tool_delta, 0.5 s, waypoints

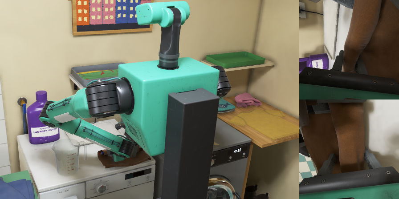R -54 974 1656, -11 99 -6, -48 0 88, 73. L -162 961 1625, -43 52 74, 24 85 -46, 27. Base. Camera 991, 2 38 93, 100 -5 0

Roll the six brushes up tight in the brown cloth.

R500511501500500500494 L500500500500500500499
